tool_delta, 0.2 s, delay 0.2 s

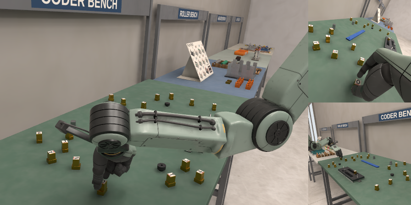R -92 419 634, -21 97 12, 30 -5 95, 12, tips 20 34 149, 21 79 150, 8 52 89, -14 49 79. Base. Camera 1323, 3 31 95, 100 -9 0

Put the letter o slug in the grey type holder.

R496500512500500500491t500506500i501494500m500500500r500499499
